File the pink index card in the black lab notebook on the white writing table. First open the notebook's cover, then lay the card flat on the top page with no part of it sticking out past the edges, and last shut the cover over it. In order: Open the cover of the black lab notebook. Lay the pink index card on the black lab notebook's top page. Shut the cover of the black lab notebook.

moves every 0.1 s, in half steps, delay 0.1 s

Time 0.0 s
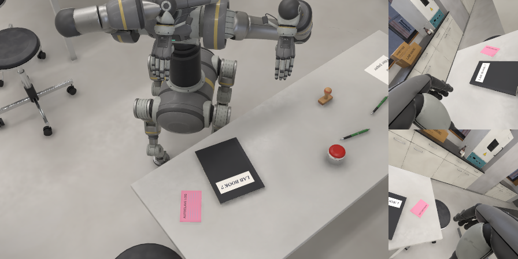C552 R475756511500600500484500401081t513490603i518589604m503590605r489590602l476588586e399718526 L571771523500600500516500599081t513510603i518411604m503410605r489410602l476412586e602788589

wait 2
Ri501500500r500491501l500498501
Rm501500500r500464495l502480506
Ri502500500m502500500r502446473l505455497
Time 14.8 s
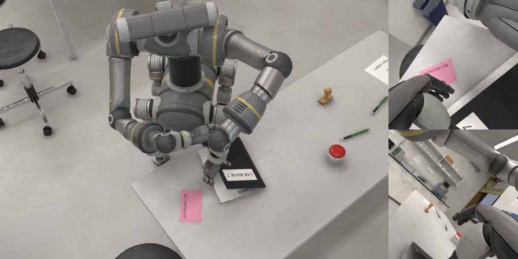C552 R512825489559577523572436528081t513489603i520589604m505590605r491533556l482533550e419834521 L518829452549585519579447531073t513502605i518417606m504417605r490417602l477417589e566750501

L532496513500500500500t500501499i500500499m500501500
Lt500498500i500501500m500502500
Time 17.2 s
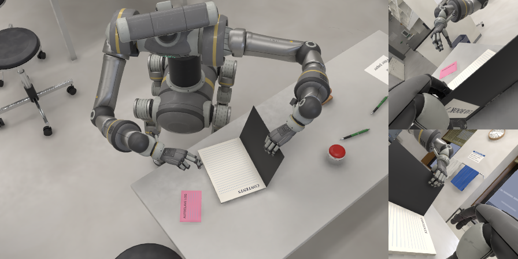C552 R490823453549585481579447469068t513500605i520581606m505580606r492534556l482533550e403828520 L569818471492600497593508536029t513479604i518438605m504437605r490436602l477434592e603789556

R505512457502536505500t500503500i500495500m500496500 L553548520491500525500t501488497i500506499m500502499r500506500l500506500e497540535
R505512457502536505500t500511500i500495500m500495499r500500499l500500499 L547550519492500523500t499500500i500501500m500501500r500500501l500501500e494538527
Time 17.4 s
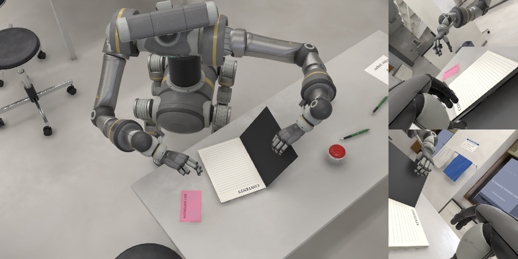C552 R490824449546586477576448461065t513501605i520579605m505578606r492534556l482533550e404828520 L574822473485599494592517536030t513481604i517439605m504439605r489438602l477436592e603791558

R503512456503536506500t500500499i501500500m500499500r500500499l501500500 L538550514492500518500t500501500r500502500l500502500e495530518
R503510456503536506500t500501500i500498500m500498500r500499500 L531544510494500515500t501487496i500507498m500505499
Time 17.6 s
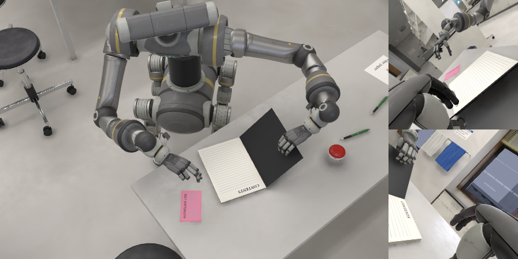C552 R491826443539587471570451448056t513506605i520575605m505575605r492534555l482533550e408829519 L580828475474596490589528535023t513477603i517442605m504440605r489440602l477439592e602797562

R505510457503536504500t500501500m500498500r500500501 L523536508496500511500t500501500i500500501m500501500r500502500
R506514455504536505500t501516499i499491500m500491499r500500499l500500499 L513526505498500508500t500497500i500501500m500501500r500501500
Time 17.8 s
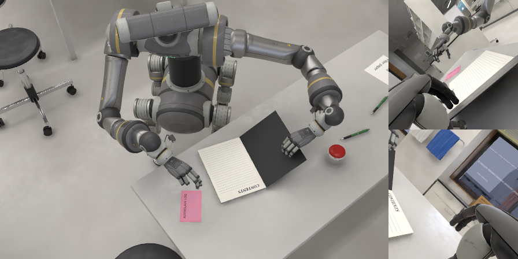C552 R491827438533588467563453438058t513504604i520575605m505575605r492533555l483533550e413830518 L583833476469594488588533534017t513473603i517444604m504442605r489441602l477440592e602799563

R504512455504536505500t500501500i500499500m500499500r500501500l499500500 L507516504t499509503i500497502m500500501
R504510455504536505500t499500500i500498500m500498500e547490489 Lt500506502
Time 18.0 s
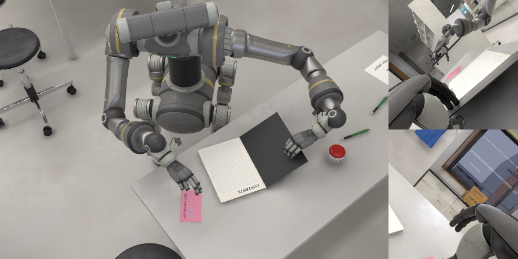C552 R492829433528589465555455429046t513512604i520570606m505570605r492534555l482533550e418829518 L584835477467593487587536534020t513475603i518443605m504442605r489441602l477440592e602800563

R504512455505536503500t499499500m500499500r500500501e539480483 Lt500506501
R506512455505536503500t500512499i500494500m500494500r500500499l501500499e535472478 Li500500499
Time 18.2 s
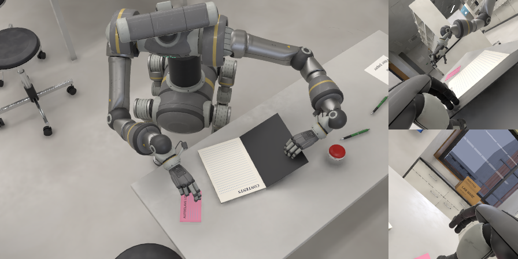C552 R492830428522590463546457422049t513509605i520571606m505571605r492534555l481533550e423827516 L584836477467593487587536534025t512479605i518442606m504442605r489441602l477440592e602799563

R506514455505536503500t500501500i500499500m500499500r500499500l501500500e534468475 Lt500500499i500501499
R506510455505536503500t500501500i500497500m500497500e539462476 Lt500498500
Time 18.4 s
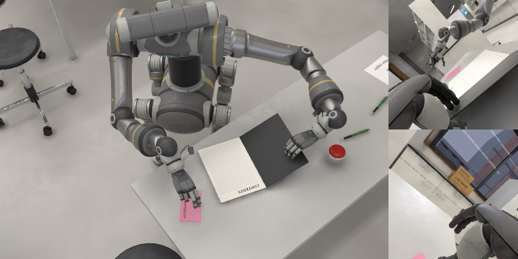C552 R492831423516591463535460415040t513515604i520568606m505567605r492534555l482533550e427824513 L584836477467593487587536534027t513481605i518442605m504442605r489441602l477440592e602799563

R504512455505536503500t500498500i500496500m500497500r500500501e543456476 L500500500t500498500
R504514455506536501500t501512498i500494499m500494499r500500499l500500499e547450476
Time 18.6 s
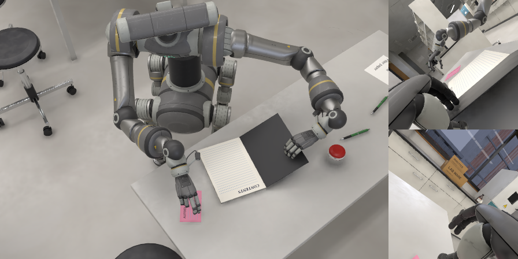C552 R493832418510592463523462411042t512514604i520568606m505567605r492533555l482533550e431819510 L584836477467593487587536534025t513480605i518442605m504442605r489441602l477440592e602799563

R506522455506536501500t500501500i500499500m500499500r500501500l500501500e552446476 Lt500499500
R505532457504534500500t500501500i500498500m500498500l500500501e559442480
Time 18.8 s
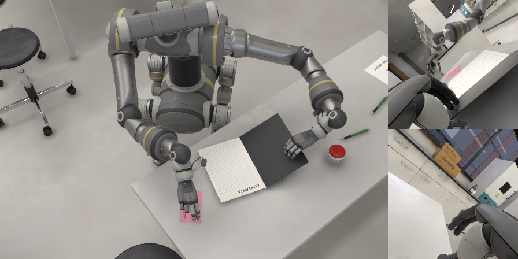C552 R493834413504593464511464407032t513519604i520564605m505563605r492534555l482533550e437813508 L584836477467593487587535534025t513480605i518442605m504442605r489441602l477440592e602799563

R502542467504526502500t500506499i500495499m500496499l501500500e551452489
R501548485502514501500t502520495i499488498m500489497r500500498l500500498e531476497
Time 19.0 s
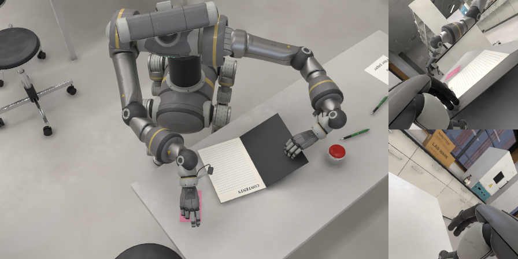C552 R494838409500594466500466406034t513517604i520564605m505563605r492534555l482533550e443807506 L584836477467593487587536534025t513480605i518442605m504442605r489441602l477440592e602799563

R499544497t500501500i500499500m500499500r500499500l500500499e511496501
R498522499t499492502m500503502l500500501
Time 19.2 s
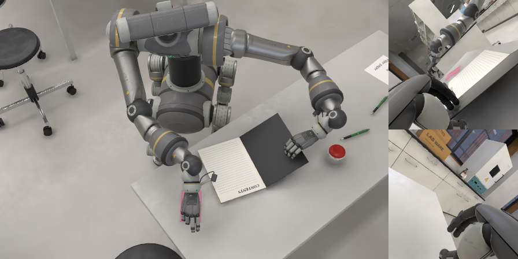C552 R494844408498594466496466406016t514529602i519557604m505557603r492534555l482533549e445807506 L584836477467593487587535534025t513480605i518442605m504442605r489441602l477440592e602800563

Ri501506501m500506502r500500501
Rl500500501
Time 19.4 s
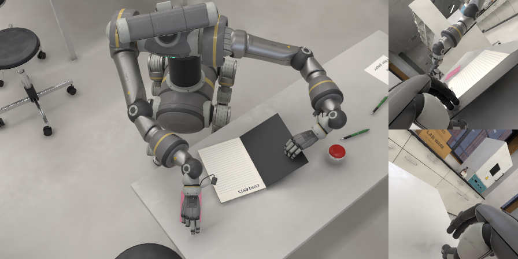C552 R494845408498594466497466406027t513521604i520560605m505561605r492533555l482533550e445807506 L584836477467593487587536534025t513479605i518442605m504442605r489441602l477440592e602800563

Rt500497500
hold
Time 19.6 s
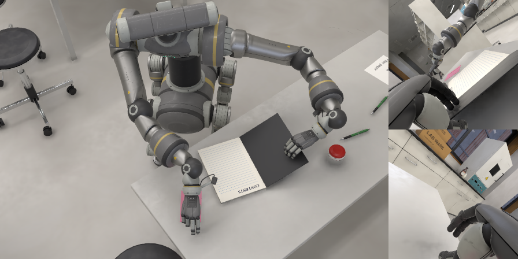C552 R494845408498594466497466406032t512517605i520562605m505562605r492534555l482533550e445807507 L584836477467593487587536534025t513479605i518442605m504442605r489441602l477440592e602800563

R499502502
R499512502498500499500
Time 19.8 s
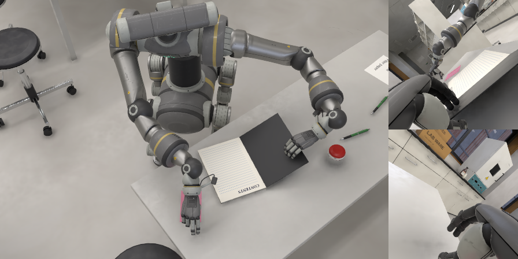C552 R494845408498594466497466406033t512517605i520562605m505562605r492534555l482533550e445807507 L584836477467593487587536534025t513479605i518442605m504442605r489441602l477440592e602799563

R498520504
R499520506e488506500
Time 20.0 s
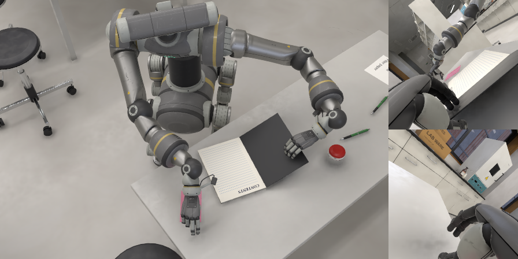C552 R493847408499594466496466406034t512516605i520562605m505562605r492534555l482533550e444808507 L584836477467593487587536534025t513479605i518442605m504442605r489441602l477440592e602800563

R500514512500498500500e483502498
R502506517e478506499
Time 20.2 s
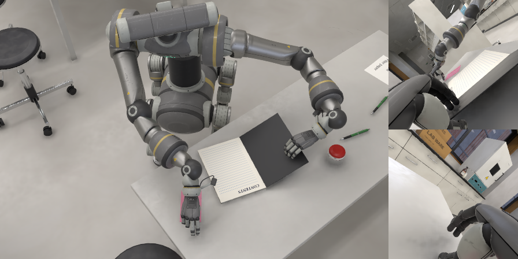C552 R493849409499594465497465406033t512517604i520562605m505562605r492534555l482533550e442808507 L584836477467593487587536534025t513479605i518442605m504442605r489441602l477440592e602800563

R504502525500496500500e469512499
R508502532500486500500e454512497
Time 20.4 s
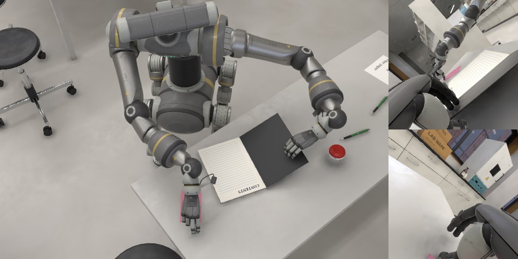C552 R494849412499594465498465406032t512518604i520562605m505562605r492534555l482533550e439810507 L584836477467593487587536534025t513479605i518442605m504442605r489441602l477440592e602799563

R511502538500478500500e443508496
R513502546500476500500e441500495
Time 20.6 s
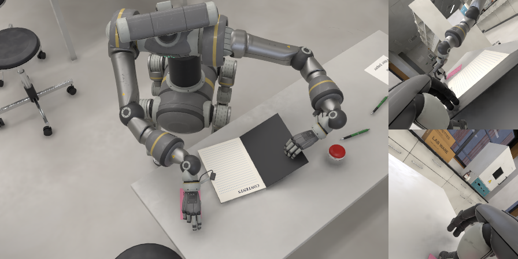C552 R495849416502594465506465406032t512518604i520562605m505562605r492534555l482533550e433811506 L584836477467593487587536534025t513479605i518442605m504442605r489441602l477440592e602799563

R512502548501476498500t501497500e443496496
R508502548503474499500e445500500
